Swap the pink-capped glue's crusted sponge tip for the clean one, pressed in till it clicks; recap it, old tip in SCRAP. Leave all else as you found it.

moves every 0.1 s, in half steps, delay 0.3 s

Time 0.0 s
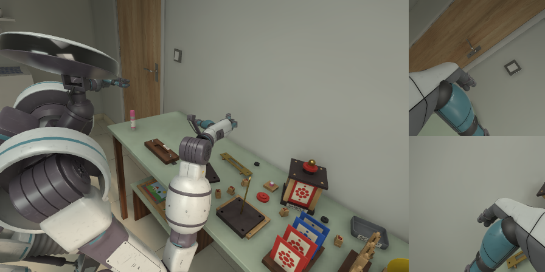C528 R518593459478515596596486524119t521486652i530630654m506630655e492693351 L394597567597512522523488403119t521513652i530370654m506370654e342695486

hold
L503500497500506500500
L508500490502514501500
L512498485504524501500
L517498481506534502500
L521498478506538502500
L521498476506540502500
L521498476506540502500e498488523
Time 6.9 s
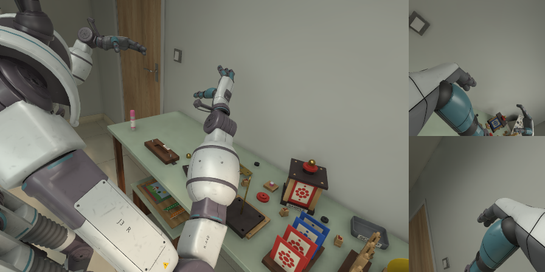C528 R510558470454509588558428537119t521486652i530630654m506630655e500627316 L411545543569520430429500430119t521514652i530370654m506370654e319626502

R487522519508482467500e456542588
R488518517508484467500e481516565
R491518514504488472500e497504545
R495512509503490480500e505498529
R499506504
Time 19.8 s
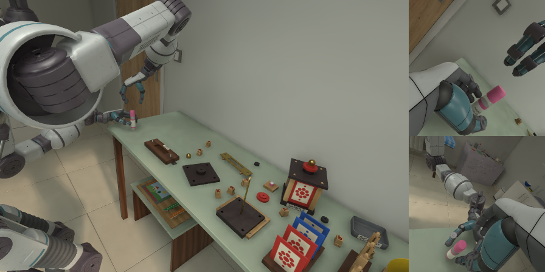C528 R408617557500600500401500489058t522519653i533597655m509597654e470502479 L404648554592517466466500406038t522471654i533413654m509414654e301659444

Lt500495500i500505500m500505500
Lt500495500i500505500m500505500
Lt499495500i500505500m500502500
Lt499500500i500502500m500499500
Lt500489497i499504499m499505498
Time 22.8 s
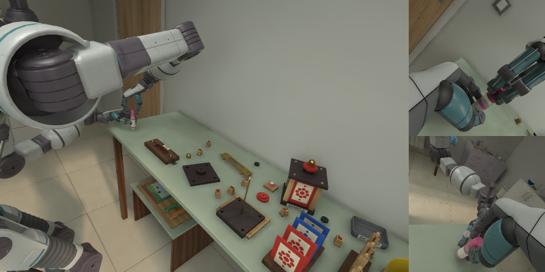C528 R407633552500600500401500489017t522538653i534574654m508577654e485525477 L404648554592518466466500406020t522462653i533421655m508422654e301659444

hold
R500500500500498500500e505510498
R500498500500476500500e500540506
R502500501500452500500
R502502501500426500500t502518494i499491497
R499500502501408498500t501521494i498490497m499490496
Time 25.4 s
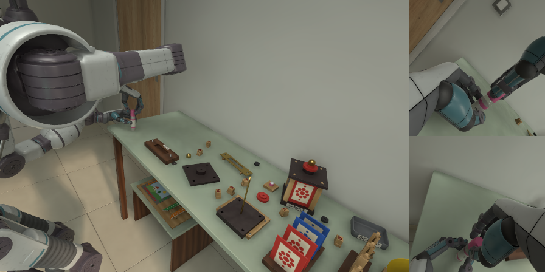C528 R407632553500600500596500529016t522538653i534573654m508576654e471542486 L404648554592518466466500406020t522463653i534422654m508422654e301658444

R502500501500502500500t500521493i498490496m500490496
Rt500509498i499496499m500496499
Rt501500500i500501500m499500500
Rt500499500m500501500
R500500500500500500500i500501500
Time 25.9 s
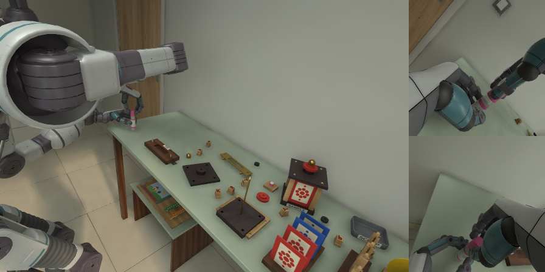C528 R407632553500600500595500531017t522538653i534573654m509577654e472542486 L404648554592518466466500406020t522463653i534422654m508422654e301658444

Rt500500499i500501500m500501500
R500500500500502500500t500499500i500502500m500502500
R503500499500520500500t500495500i500507500m500506500
R503500497500544500500t499494500i500509500
R501502496500570500500t499495500m501505500
R499502497500590500500t499498500
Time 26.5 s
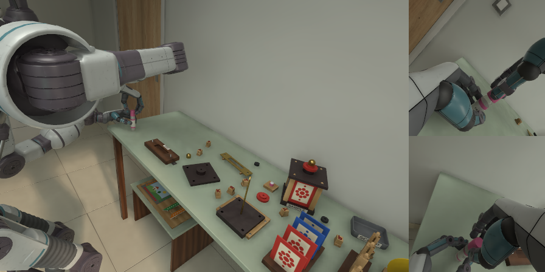C528 R407632553500600500596500529023t522534653i534576654m508579654e471542486 L404648554592518466466500406020t522463653i534422654m508422654e301658444

R497502501498598499500t500501500
R499502502498600499500t500502500e455544514
R500502500498602499500t500502500e462524512
R500500500498602499500e474516508
R500500500498600499500
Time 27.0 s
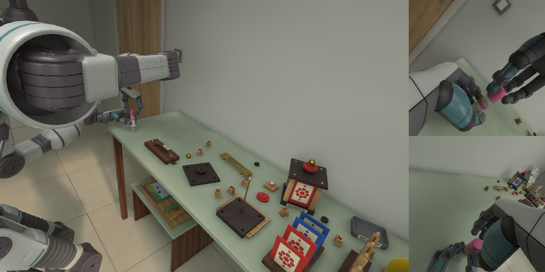C528 R407632553499600500587501451034t521530653i534584654m509585654e461554490 L404648554592517466466500406020t522463653i534422654m508422654e301658444

R500500500500600500500
R500500500500600500500
R503502499499600502500
R503502499499600502500
R502500501499600502500
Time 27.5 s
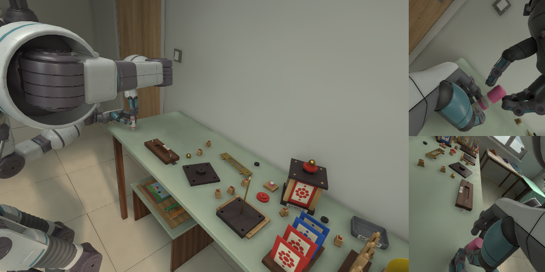C528 R407632553500600500524500403033t521531653i534584654m509585654e459561490 L404648554592517466466500406020t522463653i534422654m508422654e301659444

R502500501499600502500
R502500501501602503500e590520449
R500500500501602503500
R503500499501600503500
R501500498503588503500
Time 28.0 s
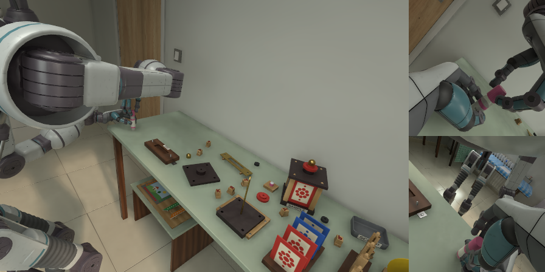C528 R407632553501600499438500421033t521531653i534584654m509585654e476568481 L404648554593517466466500406020t522463653i534422654m508422654e301659444

R500498500503570503500
R498498499503542503500
R500502500501518503500
hold
hold
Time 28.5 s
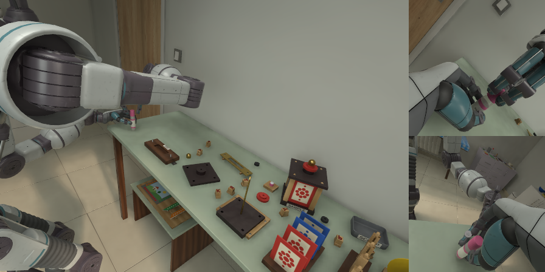C528 R407632552501600499401501488033t521531653i534584654m509585654e494570468 L404648554592517466466500406020t522463653i534422654m508422654e301658444

R500500500
hold
Rt500503500i499497500m500497500
R500500500500498500500t500505500i499495500m500495500
Rm500495500
Rt500504500i500495500m500495500
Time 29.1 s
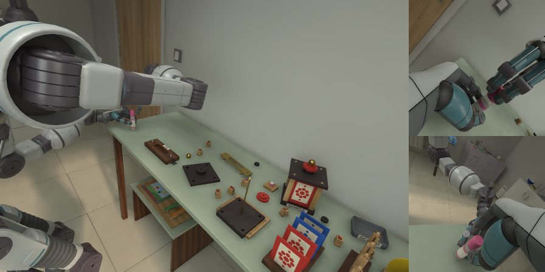C528 R407632552500600499401500490033t521531653i534584654m509585654e494570467 L404648554592517466466500406020t522463653i534422654m508422654e301658444

Rt500504500i500495500m500495500
Rt500504500i501500500m500499500
Rt500501500i500499500m500499500
Rt500506498i499496499m500496498
Rt501512497i499492498m499492497
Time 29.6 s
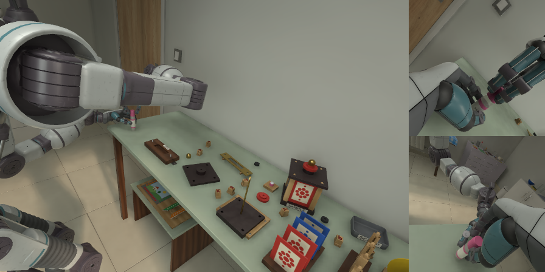C528 R407632552500600499401500489021t522537653i534578655m509578655e494570468 L404648554592518466466500406020t522463653i534422654m508422654e301658444

Rt501515495i499491497m499491496
Rt501514496
Rt501515496i498491498m500492497
hold
R500500500502492501500
R500500500502470501500i499491497 Li497514495m500512495
R499500502500444500500
R499500504499420497500
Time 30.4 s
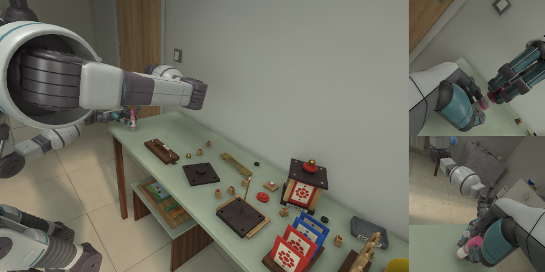C528 R407632552500600500401500487017t522539653i533577655m509577654e494570468 L404648554592518466466500406020t522463653i534422654m508422654e301658444

R497500503501406498500
R497500501501400498500
R498500499499398497500
R500500500499398497500
R497500501499398496500
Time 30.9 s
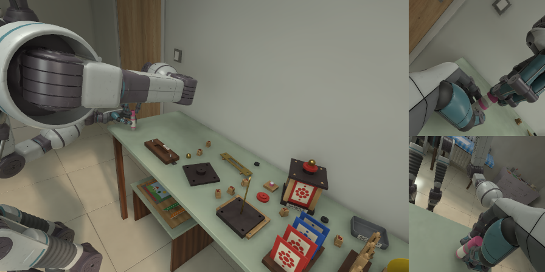C528 R407632553499600501426500433017t521539653i534576655m509577654e477568480 L404648554592518466466500406020t522463653i533422654m509422654e301658444

R497500501501398496500
R498500499501398496500
R500500500499398497500
R498498499499398497500
R498498499501398498500
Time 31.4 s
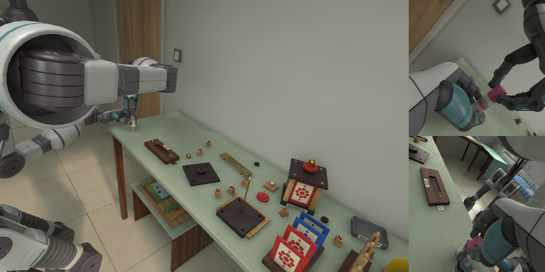C528 R407632553499600500517501401017t521539653i534576654m509577654e459561490 L404648554592517466466500406020t522463653i533422654m509422654e301658444

R501500498503398499500e515464499
R501500498503400499500e528482493
R501500498501400498500t503516495e541502485
R501500498500400500500e554502479
R500498500502406501500e553468481
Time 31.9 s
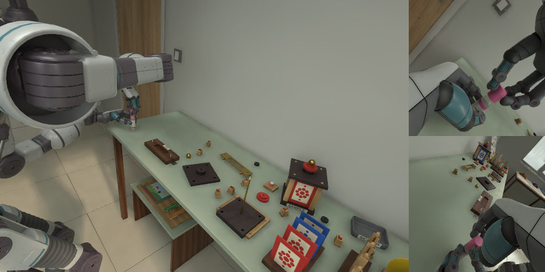C528 R406632553499600500584500446017t521539653i534576654m509577654e460552490 L404648554592517466466500406020t522463653i533422654m509422654e301658444

R500498500502422501500e541432485
R501498498502444501500
R500496500502472501500
R500494500499492502500
R501490503499500502500
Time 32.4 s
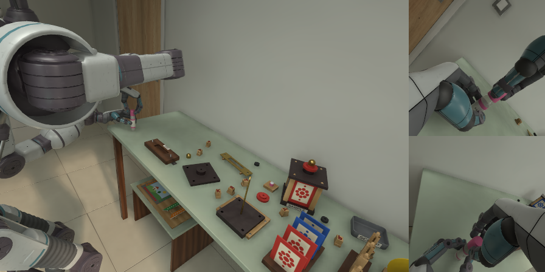C528 R406632552501600500597499523017t522539653i534576654m509576654e471543486 L404648554592518466466500406020t522463653i533422654m509422654e301658444

R502490501
R500494500
hold
hold
hold
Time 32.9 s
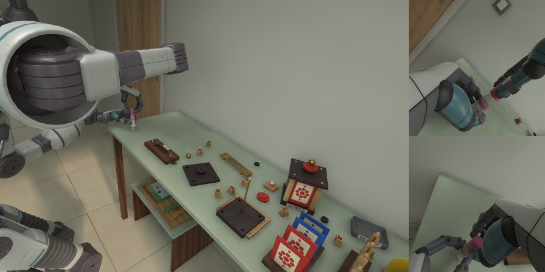C528 R407630552500600500595500531017t522539653i534576654m509576654e472541486 L404648554592517466466500406020t522463653i533422654m509422654e301658444

hold
R500486500
R500472500
R501462503500502500500
R504464506500508500500
R510468514502516501500
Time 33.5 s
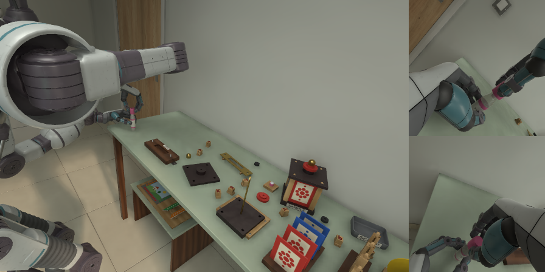C528 R407627552500600500595500531017t522539653i534576655m509576654e473540485 L404648554592517466466500406020t522463653i533422654m509422654e301658444

R514472522504526501500e487488506
R517478529504534501500e478480509
R517484531504536499500e475490510
R517494531503536499500e480526510
R518510528502536501500e484560509
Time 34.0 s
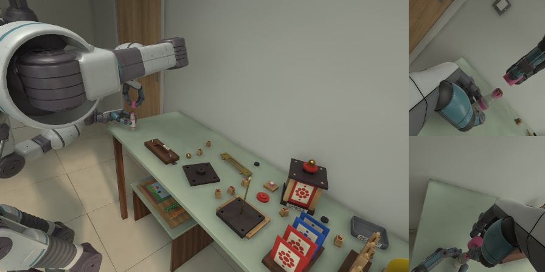C528 R409619557499600502599501513017t522539653i534576654m509576654e471536486 L404648554592517466466500406020t521463653i533422654m509422654e301658444

R517524525502536501500e482570509
R515536522500536500500e475562510
R512552521498534499500
R510562520498534499500
R510570520498534499500
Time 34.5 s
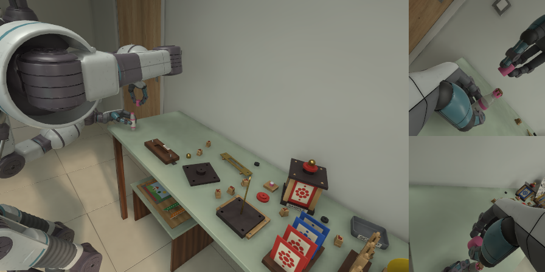C528 R414622564499600504598501480017t522539653i534576655m509576654e465548489 L404648554592518466466500406020t521463653i533422654m509422654e301658444

R512576519498536499500
R512582519498536499500
R510586519497536501500
R508574513498528499500
R506558508500516500500
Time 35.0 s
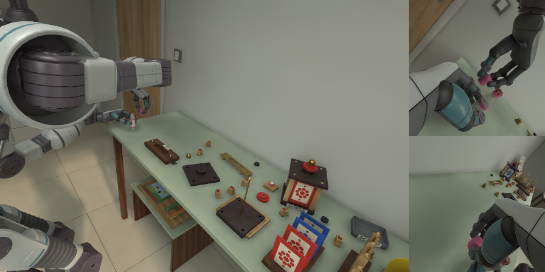C528 R417641569500600501587500450017t522539653i534576655m509576654e454562491 L404648554592518466466500406020t521463653i533422654m509422654e301659444

R502544505
R502536501500502500500
R500524500
R500516500
hold
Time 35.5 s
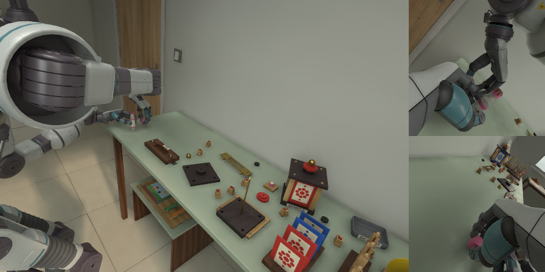C528 R418656571500600499579500438017t522539653i534576654m509576654e444571492 L404648554592518466466500406020t521463653i533422654m509422654e301659444

hold
Rm499494498
hold
Rt501512497i498494498m500495499
Rt500504499i499498499m500498499
R500508500500498500500t500499500i501500500m501500500
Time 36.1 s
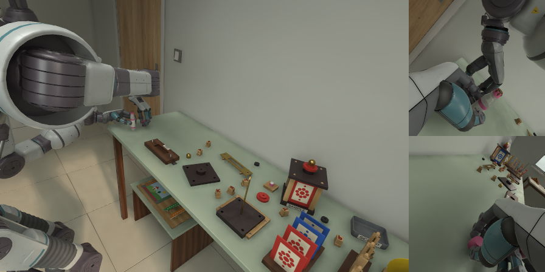C528 R418657571500600499579500438017t522539653i534576654m509576654e444572492 L404648554592517466466500406020t521463653i533422654m509422654e301659444

Ri501500500m500501500
R500506500500500500500t500499500i500501500m500501500
Ri499501500m500501500
Rt500498500i500503500m500503500
Rt500493500i500509500m500508500
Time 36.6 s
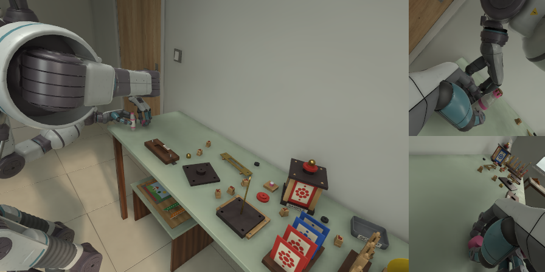C528 R418658571500600500579500439021t522536653i534577655m509578654e444572492 L404648554592517466466500406020t522463653i533422654m509422654e301659444

R500496500t500490500i500511500m500511500
R500478500t500494500i499508500m500507500
R500456500502502501500i500503500
R500440494502504501500
R503436484502510501500
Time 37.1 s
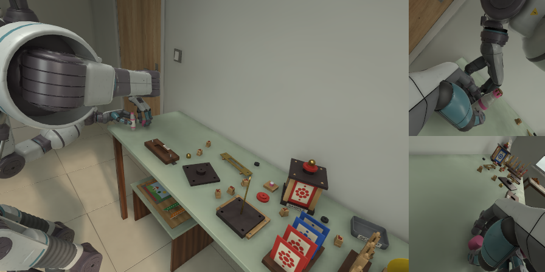C528 R418656571500600500579500439040t521528653i534588655m509588654e445571492 L404648554592517466466500406020t521463653i533422654m509422654e301659444

R509430469506520502500
R513428456508530503500e574468484
R515430450509534503500e575462480
R511440451508534503500e564464480
R504450459506532502500e550462486
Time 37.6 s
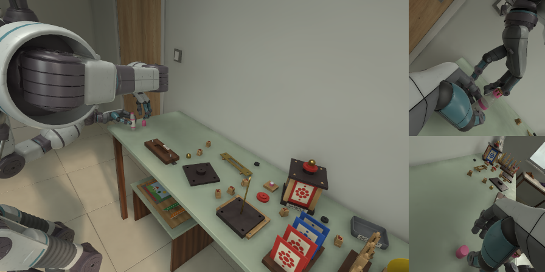C528 R420637564500600506568505426040t521528653i534589655m509588654e458563490 L404648554593517466466500406020t521463653i533422654m509422654e301659444

R497462465501532503500e533462490
R490466475499532504500e516460497
R483470481497534503500e504460501
R473480486495536502500e489468507
R466486494492538504500e480488510
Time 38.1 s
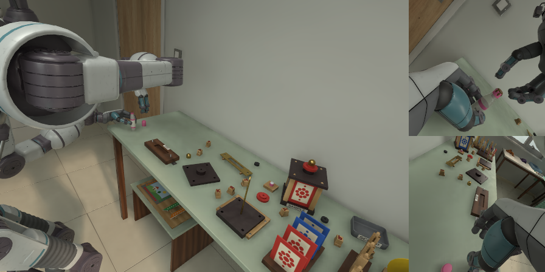C528 R420626555500599511546510412040t521528653i534589655m509588654e470553486 L404648554593517466466500406020t521463653i533422654m509422654e301658444

R461488501492538504500
R459494502490536503500
R461494503490534503500e471504511
R463496502492532504500e476502508
R467496503495528502500e481504506
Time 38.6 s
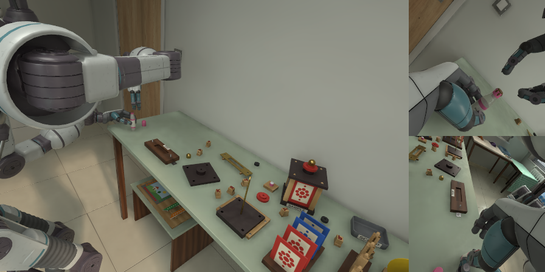C528 R411622553501600505515505401040t521528653i534589655m509588654e465550489 L404648554592517466466500406020t521463653i533422654m509422654e301659444

R476498502495522502500
R487500502
R496498501499504502500
hold
hold
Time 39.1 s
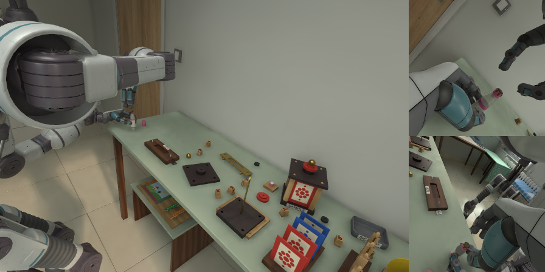C528 R404621554500600500493500400040t521528653i534589655m509588654e460551491 L404648554592517466466500406020t521463653i533422654m509422654e301658444

R505514498t500502500i500498500m500499500
R510530495t500505500i500495500m500495500
R513538494
R510536495t500504500i500495500m500495500
R505536498t500503500i500495500m500495500
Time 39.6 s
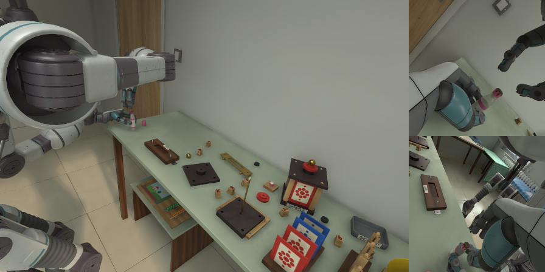C528 R405625553500600500493500400034t522531653i534585655m509585654e461553490 L404648554592517466466500406020t521463653i533422654m509422654e301658444

R500534500t500503500i500495500m500495500
R500522500500498500500t500503500i500495500m500495500
R500508500t500503500i500495500m500495500
Rt500504500i500495500m500495500
R500500500t500504500i500495500m500495500
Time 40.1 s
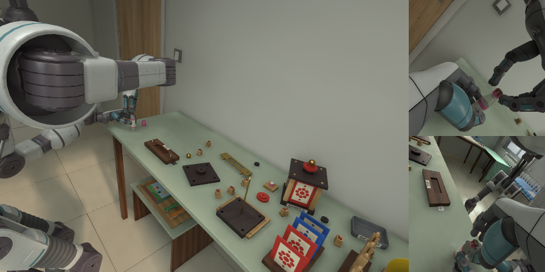C528 R406632553500600500493500400023t522535653i534579655m509578654e461557490 L404648554592517466466500406020t521463653i533422654m509422654e301658444

Rt500504500i500495500m500495500
Rt499504500i499495500m500495500
Rt499504500i499494500m500495500
R500500500500502500500t500499500i499500500m500495500
Rt501505499i499497499m500498499
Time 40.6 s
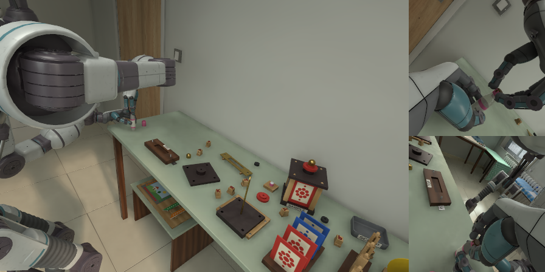C528 R406632553500600500494500400010t522540653i534572655m509571654e461557490 L404648554592517466466500406020t521463653i533422654m509422654e301658444

Rt502515496i499493497m499495497
Rt502518494i499491496m499494496
hold
Rt501517495i498490497m500493497
R500496500i498489497 L500504500
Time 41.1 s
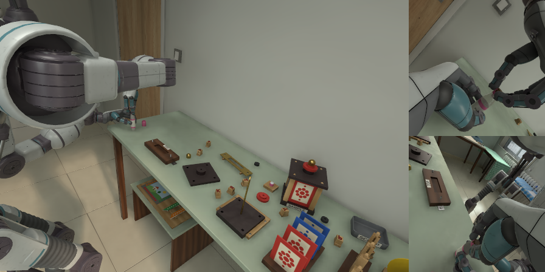C528 R406632553500600500493500400006t522542653i534570655m509568654e461557489 L404648554592517466466500406020t521463653i533422654m509422654e301658444

R500492500t501517495 Lt502474491i499513496m499512496
R500488500t501518494i497489496m499492496 L500506500
R500484500t502520493i497488495m499491495 L500508500
R500480500t502523492i497487495m499490495 L500510500
R500480500i497487495 L500510500
R500484500
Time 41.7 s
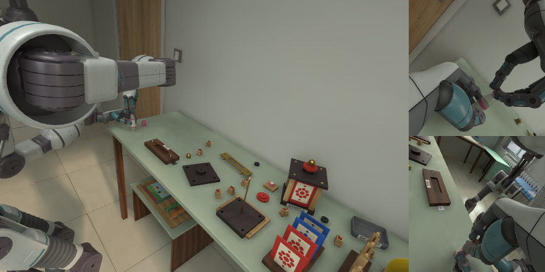C528 R406631553500600500493500400006t521543653i534570655m509568654e461557489 L404649554593517466466500406020t522463653i534422654m509422655e301659444

R499486502
R501482503 L499506502
R501482503 L497502501
R501480503 L500500500
R500480500 L500500500
